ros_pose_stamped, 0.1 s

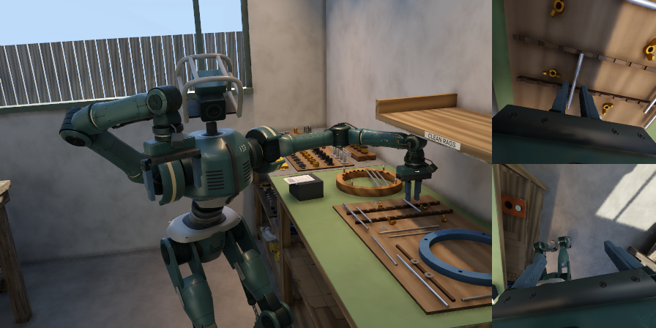R 383 -323 315, 0 0 -100, 0 -100 0, 110. L 454 567 59, 0 0 -100, -50 -87 0, 22. Base. Camera 1203 -693 623, -78 55 -28, 59 80 -7
right_pose: {position: {x: 0.3832, y: -0.3227, z: 0.3149}, orientation: {x: 1.000, y: 0.000, z: 0.000, w: 0.000}}
right_gripper: {position: 0.1100}
left_pose: {position: {x: 0.4536, y: 0.5672, z: 0.0588}, orientation: {x: -0.966, y: 0.258, z: -0.002, w: 0.000}}
left_gripper: {position: 0.0220}
base: {forward: 0.0000, left: 0.0000, turn_left: 0.000}

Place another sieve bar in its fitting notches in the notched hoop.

left_pose: {position: {x: 0.4550, y: 0.5659, z: 0.0528}, orientation: {x: -0.967, y: 0.253, z: -0.003, w: 0.004}}
base: {forward: 0.0002, left: -0.0001, turn_left: 0.000}
